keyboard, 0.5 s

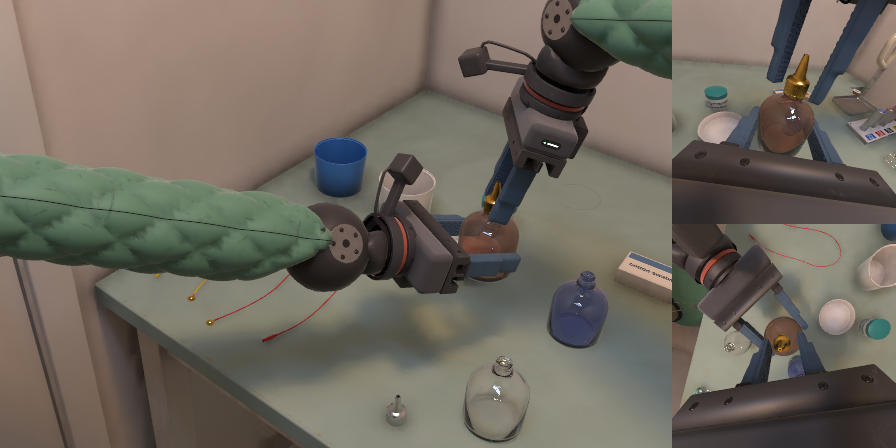R 188 468 698, -26 97 2, 7 0 100, 36. L 185 527 697, 88 26 40, 41 0 -91, 62. Camera 660, 2 59 81, 100 -3 0

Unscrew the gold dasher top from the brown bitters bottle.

R> w1 x36 L> x10
